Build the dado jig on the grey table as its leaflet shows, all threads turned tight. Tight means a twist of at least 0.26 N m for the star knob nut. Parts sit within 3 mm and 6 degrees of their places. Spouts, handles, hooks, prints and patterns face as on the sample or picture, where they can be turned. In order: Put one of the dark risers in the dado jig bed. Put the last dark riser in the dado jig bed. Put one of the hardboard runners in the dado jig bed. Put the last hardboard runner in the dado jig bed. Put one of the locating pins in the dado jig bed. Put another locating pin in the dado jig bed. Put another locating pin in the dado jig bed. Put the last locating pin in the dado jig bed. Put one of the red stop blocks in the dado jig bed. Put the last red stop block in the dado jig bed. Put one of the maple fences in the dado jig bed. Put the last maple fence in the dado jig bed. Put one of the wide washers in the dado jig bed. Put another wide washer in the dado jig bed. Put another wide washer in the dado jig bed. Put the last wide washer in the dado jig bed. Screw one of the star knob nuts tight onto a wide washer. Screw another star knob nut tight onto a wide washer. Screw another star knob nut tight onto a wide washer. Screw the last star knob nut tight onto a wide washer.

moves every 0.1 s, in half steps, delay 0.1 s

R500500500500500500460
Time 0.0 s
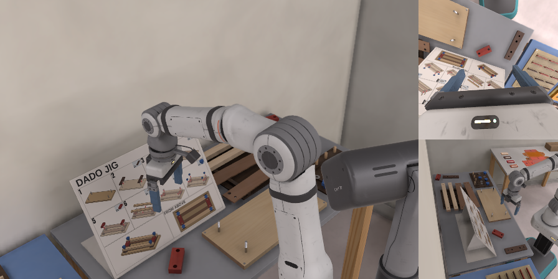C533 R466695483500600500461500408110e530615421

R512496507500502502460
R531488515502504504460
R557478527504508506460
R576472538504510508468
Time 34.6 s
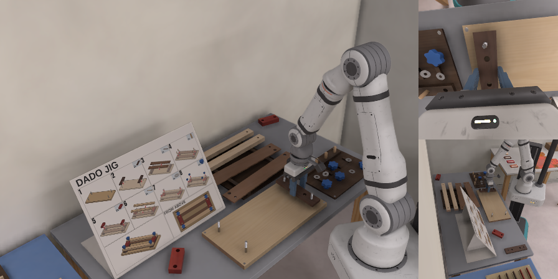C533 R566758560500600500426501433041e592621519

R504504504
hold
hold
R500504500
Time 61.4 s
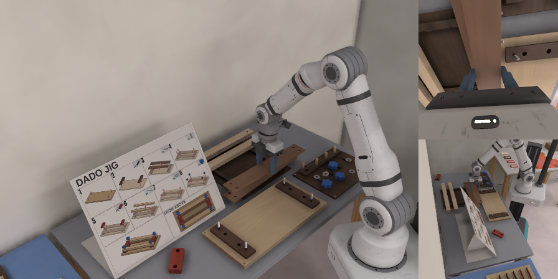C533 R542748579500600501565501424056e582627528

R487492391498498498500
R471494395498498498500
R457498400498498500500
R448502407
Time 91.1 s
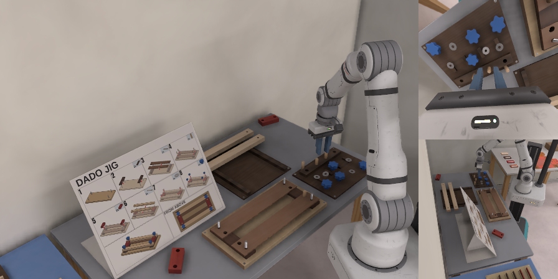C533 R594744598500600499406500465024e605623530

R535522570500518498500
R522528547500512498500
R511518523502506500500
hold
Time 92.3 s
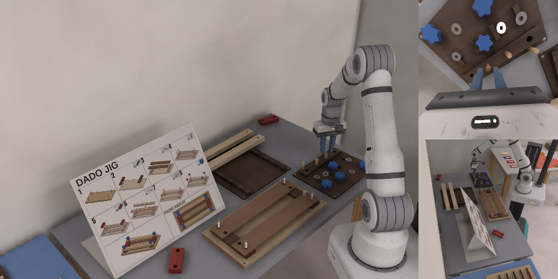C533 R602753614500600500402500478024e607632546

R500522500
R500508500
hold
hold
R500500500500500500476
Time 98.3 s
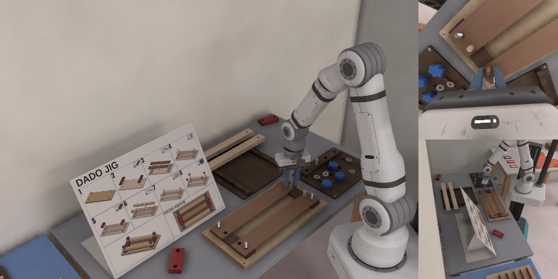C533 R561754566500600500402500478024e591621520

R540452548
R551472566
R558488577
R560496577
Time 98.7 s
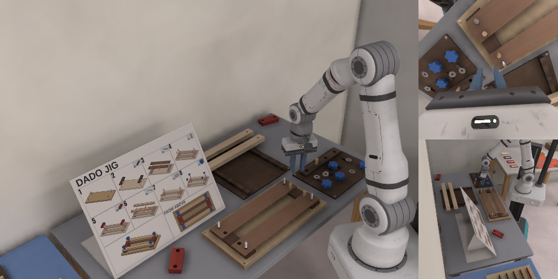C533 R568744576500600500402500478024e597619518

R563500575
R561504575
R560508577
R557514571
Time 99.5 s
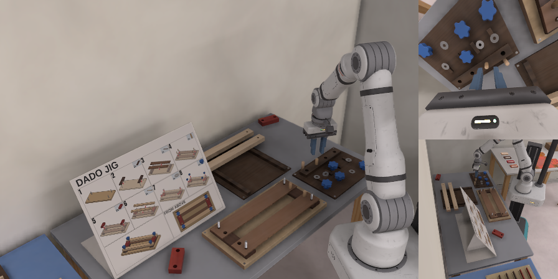C533 R591748604500600500402500478024e603627537

hold
hold
hold
R498504500
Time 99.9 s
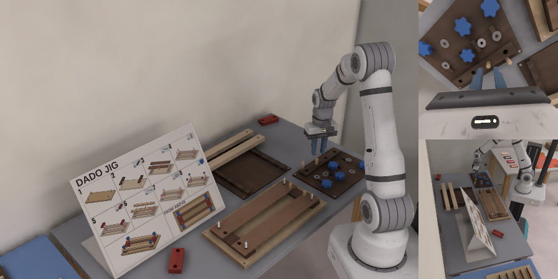C533 R591749604500600500402500478024e603627537

R498522500
R500544500
R500548502
R500540500
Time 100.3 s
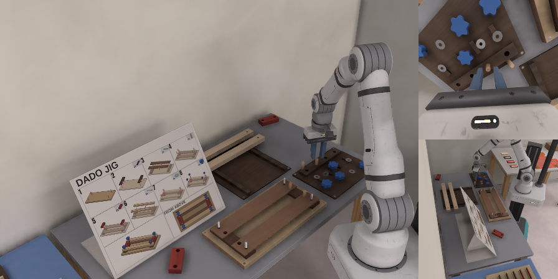C533 R591753604500600500402500478024e603629540

R500522500
R500508500
hold
hold
R500500500500500500476
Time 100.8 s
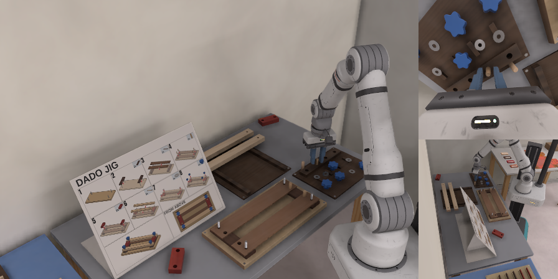C533 R591759604500600500402500478024e602631544

hold
hold
hold
hold
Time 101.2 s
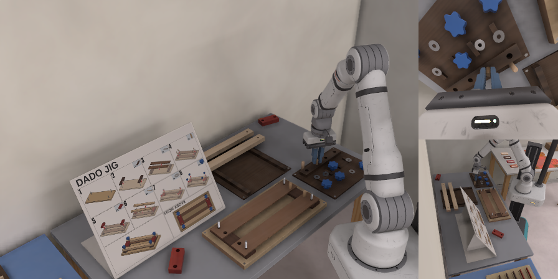C533 R591759604500600500402500478011e602631544

hold
R500488500
R500468500
R492446490
R479430475
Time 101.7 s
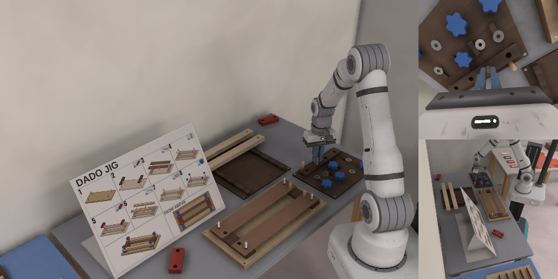C533 R591756604500600500402500478010e602630542

R462434452
R445454429
R436476415
R432490411
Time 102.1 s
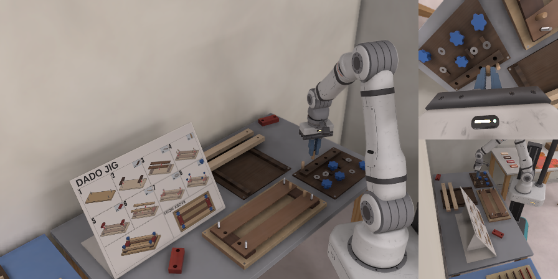C533 R584744595500600501402500479010e601623528

R432496409
R430498409
R430500411
R430500411
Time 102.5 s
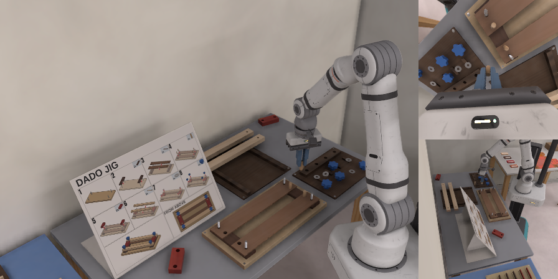C533 R569742576500600501402501478010e598619516

R430500411
R430500409
R430502409
R430502411
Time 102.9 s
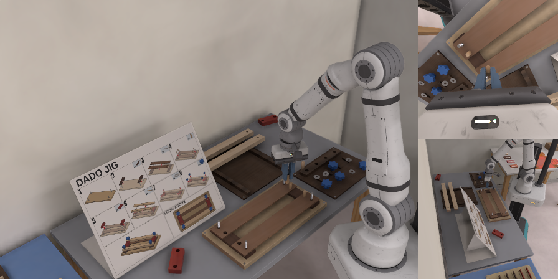C533 R557742559501600501402501478010e596617507

R430500411
R430500409
R430500409
R430500409
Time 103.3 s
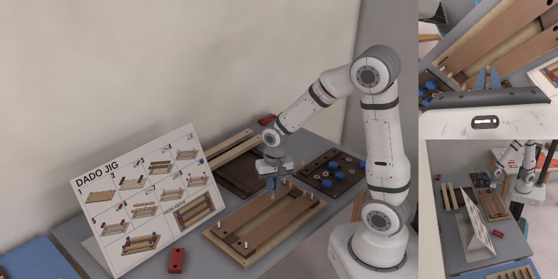C533 R542742540501600501402501478010e593616501

R430502409
R430504409
R430508411
R430516411
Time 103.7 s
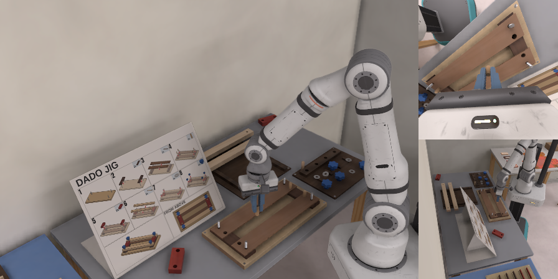C533 R528742521500600501402501478010e587617497

R440526423
R456536446498500500500
R475532471
R488518489
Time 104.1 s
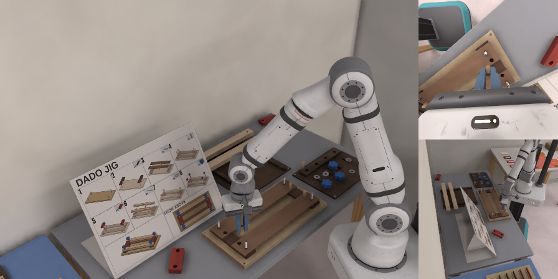C533 R515747503501600501402501478010e576620493

hold
hold
hold
R500504500
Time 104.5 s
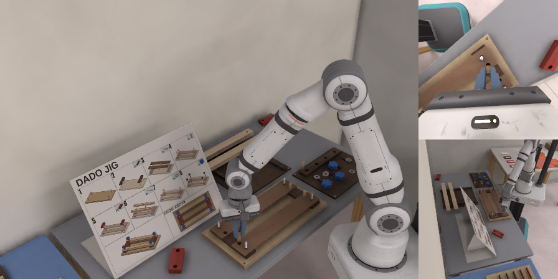C533 R513750501500600500402501478010e573621493

R502508500
R502512498
R500512498
R500512500
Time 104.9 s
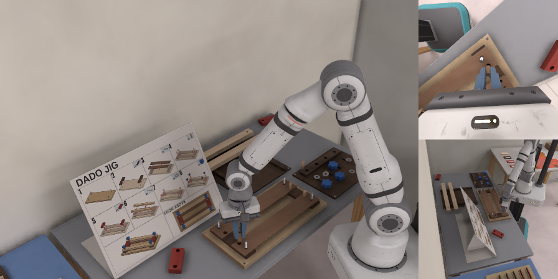C533 R513751501501600500402501479010e572622493

R500512500
R500512500
R500510500
R500512500
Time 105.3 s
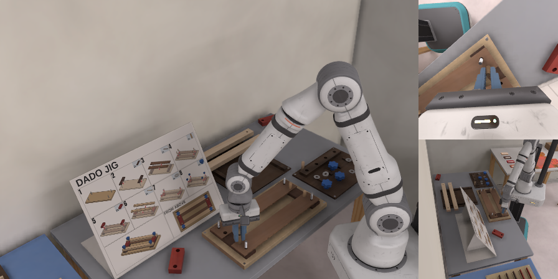C533 R513754501500600500402501479010e570623493

R500514500
R502514500
R502514500
R502514500
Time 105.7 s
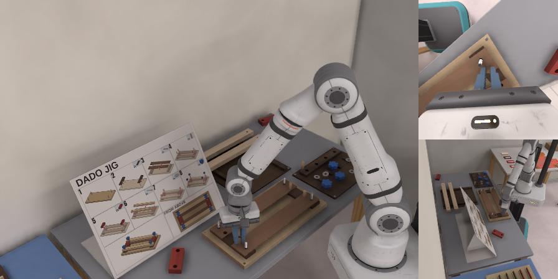C533 R513756501500600500402500479010e569624494

hold
hold
R500500500
hold
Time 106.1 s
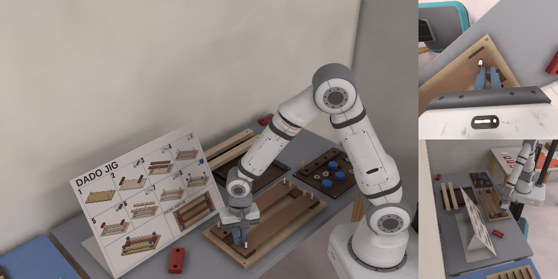C533 R513757501500600500402500478010e568624494

hold
hold
R500500500500500500514
hold
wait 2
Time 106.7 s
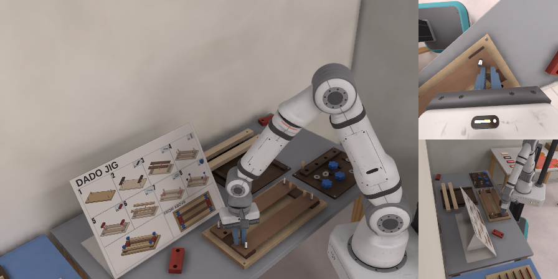C533 R513757501500600500402501478014e568624494

hold
hold
R500494500
R500480500
R506462506
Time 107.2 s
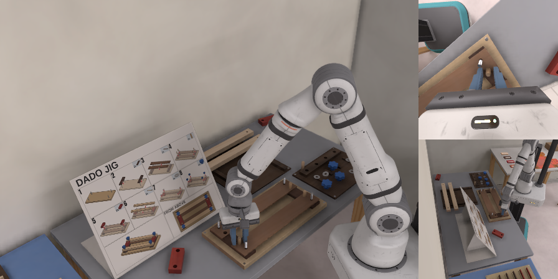C533 R513757501501600500402501478024e568624494

R517444523
R530440545
R545458570
R556480587
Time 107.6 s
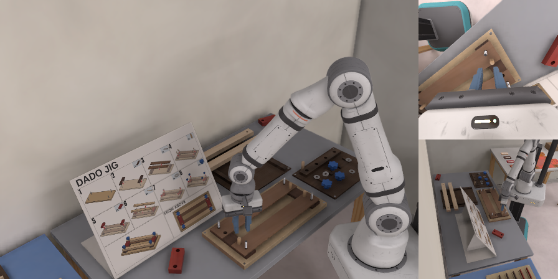C533 R516746506500600500402500478024e578620494

R562492595
R564496595
R562498595
R562500595
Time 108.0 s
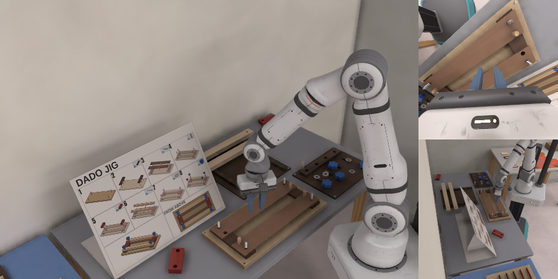C533 R529743525500600500402500479024e587617499

R562502595
R562502595
R562500597
R564500597
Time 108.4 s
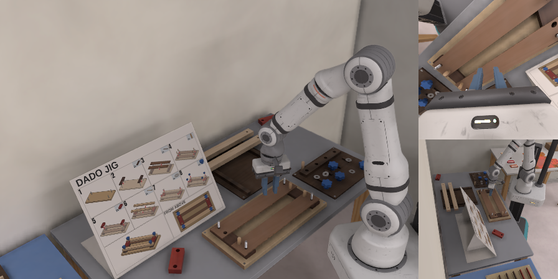C533 R542743545500600499402500479024e591617505

R564502597
R562502597
R562502595
R562500595
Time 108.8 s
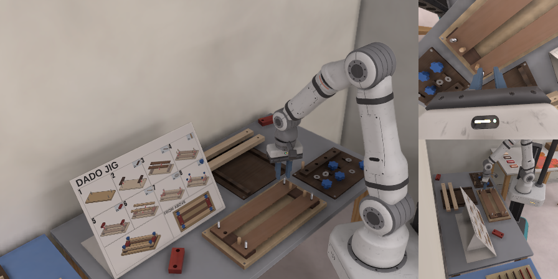C533 R555743565500600499402500479024e593619513

R562502597
R562504597
R562510595
R558516589
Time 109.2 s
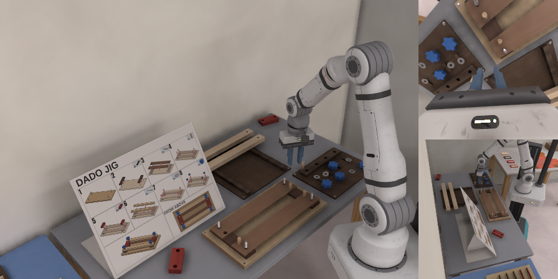C533 R567743585500600499402500479024e596622524

R543526568
R528530545
R513518521
hold
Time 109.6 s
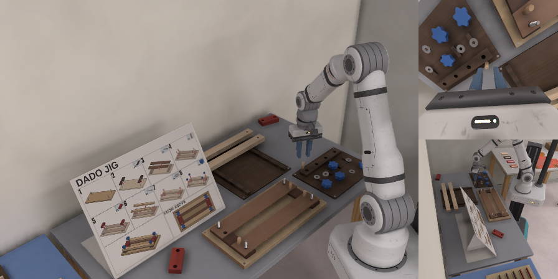C533 R577748599500600499402500478024e597626535

hold
hold
R498524500
R498548500
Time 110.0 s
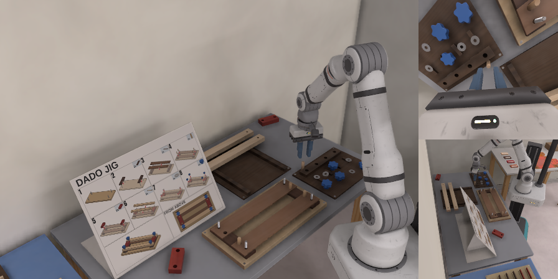C533 R577749600500600500402500478024e597627535

R498552500
R500540500
R500522498
hold
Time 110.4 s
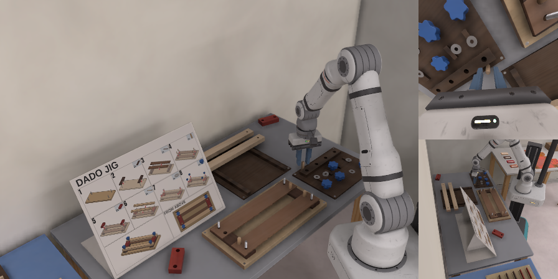C533 R577758600500600500402500478024e596631541

R500500500
hold
R500500500500500500476
hold
hold
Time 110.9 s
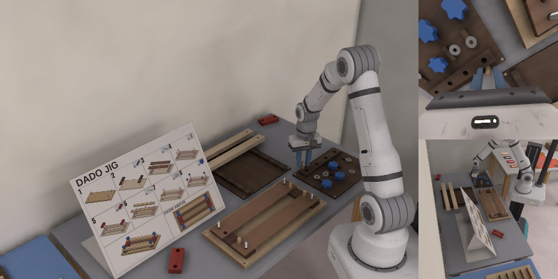C533 R577759600500600500402500478024e595631542

hold
hold
hold
R500496500
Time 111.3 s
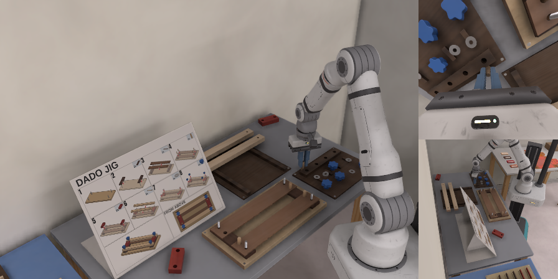C533 R577759600500600500402500478010e595631542

R500478500
R498456498
R489434487
R475424471
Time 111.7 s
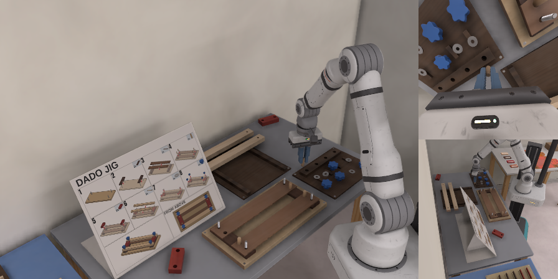C533 R577753599500600500402500479010e596629539

R454438448
R437460427
R428480419
R426490414
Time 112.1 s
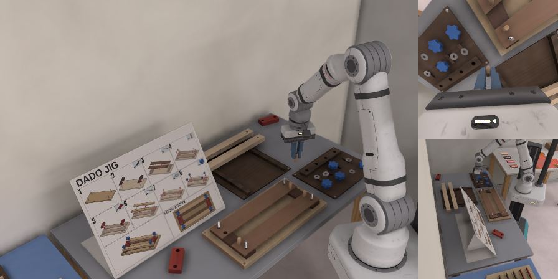C533 R568742590501600500402501479010e596622526

R426496414
R426500414
R426500414
R426500412
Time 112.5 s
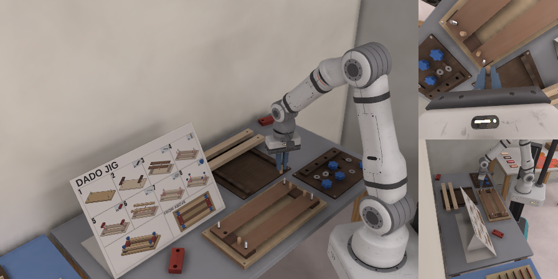C533 R551741569501600500402501479010e592620516

R426500412
R426502414
R424502414
R424500414
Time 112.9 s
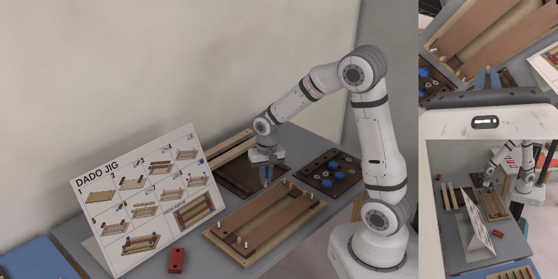C533 R536741551501600501402501479010e588619509

R424500412
R426502414
R426504414
R424506414
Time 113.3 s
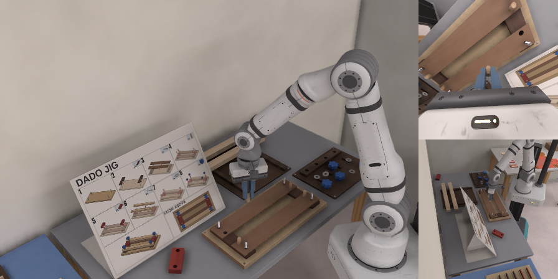C533 R520741533501600501402501479010e582619503

R426516414
R430528421
R447540441
R468542464
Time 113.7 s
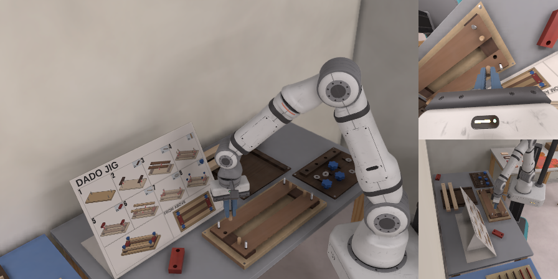C533 R505745516501600501402501479010e572623499

R487528485
R494510496
hold
hold
hold
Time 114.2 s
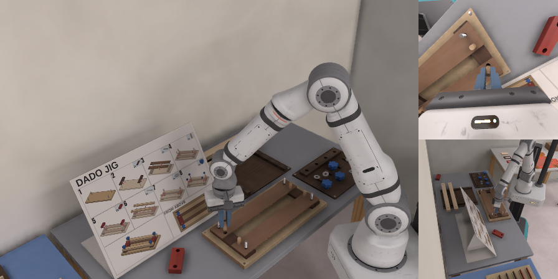C533 R502750513500600500402501478010e566625498

R500504500
R502510500
R502512500
R500512500
R500510500
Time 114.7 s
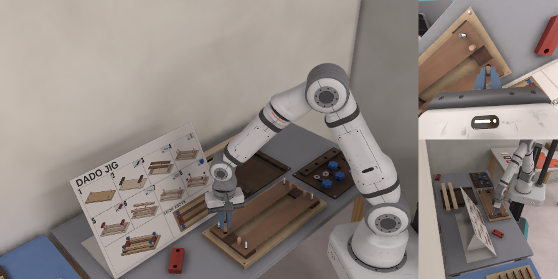C533 R503751513501600500402501478010e565626498

R500512500
R500512500
R500512500
R500512500
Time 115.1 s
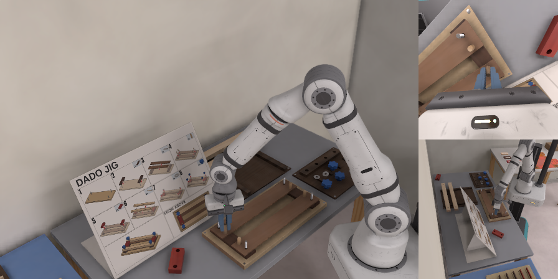C533 R503754513501600500402501478010e563627499

R500514500
R500514500
R500514500
R500514500
